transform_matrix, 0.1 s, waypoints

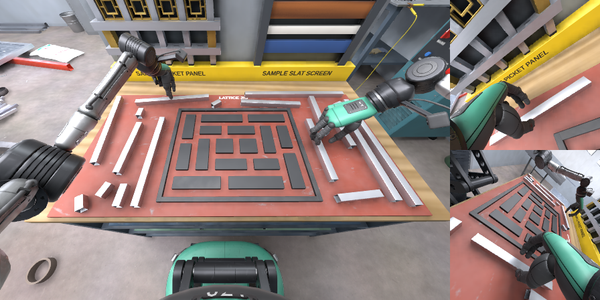R 479 -312 54, 0 0 -100, 0 100 0, 30, tips 15 24 124, 24 69 125, 6 70 125, -10 41 66, -21 39 60. L 717 214 55, 0 0 -100, -99 -12 0, 30, tips 15 -24 124, 24 -70 126, 6 -69 125, -10 -40 66, -21 -39 60. Base. Head 0 41. Camera 194 0 425, 55 0 -83, 0 -100 0
right matrix: -1.000 -0.002 -0.003 0.479 -0.002 1.000 0.000 -0.312 0.003 0.000 -1.000 0.054; gripper: 0.030; thumb: 0.015 0.024 0.124; index: 0.024 0.069 0.125; middle: 0.006 0.070 0.125; ring: -0.010 0.041 0.066; little: -0.021 0.039 0.060
left matrix: 0.119 -0.993 0.000 0.717 -0.993 -0.119 -0.005 0.214 0.004 0.001 -1.000 0.055; gripper: 0.030; thumb: 0.015 -0.024 0.124; index: 0.024 -0.070 0.126; middle: 0.006 -0.069 0.125; ring: -0.010 -0.040 0.066; little: -0.021 -0.039 0.060
base: 0.000 0.000 0.000
head: -0.001 0.718

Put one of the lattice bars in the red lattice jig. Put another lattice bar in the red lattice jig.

right matrix: -1.000 0.006 -0.003 0.478 0.006 1.000 -0.001 -0.311 0.003 -0.002 -1.000 0.037; thumb: 0.015 0.026 0.124; index: 0.023 0.069 0.125; middle: 0.006 0.069 0.125; little: -0.021 0.039 0.059
left matrix: 0.119 -0.993 -0.001 0.717 -0.993 -0.119 -0.005 0.215 0.004 0.001 -1.000 0.037; thumb: 0.015 -0.026 0.124; index: 0.024 -0.068 0.125
base: 0.001 0.000 0.000
head: 0.013 0.701
